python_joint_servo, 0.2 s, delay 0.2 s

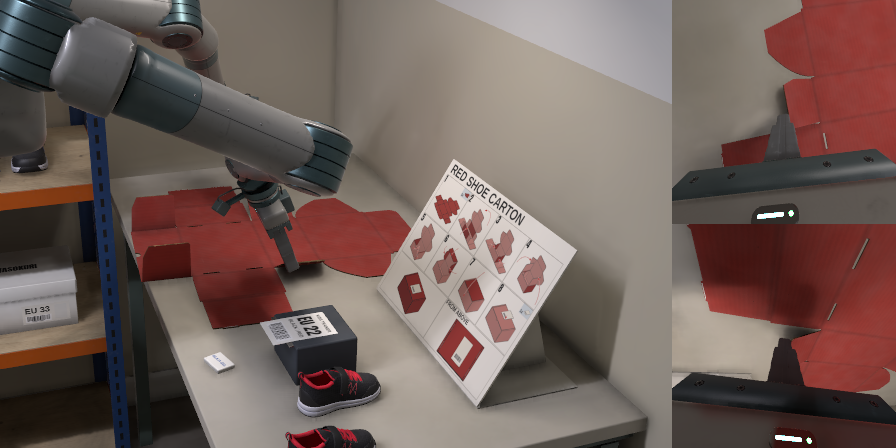R joints 63 19 -102 94 39 -72 107, 607 -39 48, 36 -1 -93, 28 95 10, 0. L joints 80 -9 129 65 108 53 -94, 739 338 47, 29 -21 -93, -37 -92 10, 0. Torso joints 885. Base. Camera -312 -1428 898, 54 73 -42, 81 -58 3
right.servo_j([1.095, 0.328, -1.772, 1.638, 0.682, -1.254, 1.860])
right.gripper.move(0.000)
left.servo_j([1.398, -0.157, 2.253, 1.127, 1.884, 0.925, -1.637])
left.gripper.move(0.000)
torso.move(0.885)
base.move(0.000, 0.000, 0.000)

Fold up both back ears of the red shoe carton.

right.servo_j([1.067, 0.373, -1.686, 1.680, 0.642, -1.081, 1.935])
left.servo_j([1.383, -0.160, 2.160, 1.087, 1.872, 1.215, -1.437])
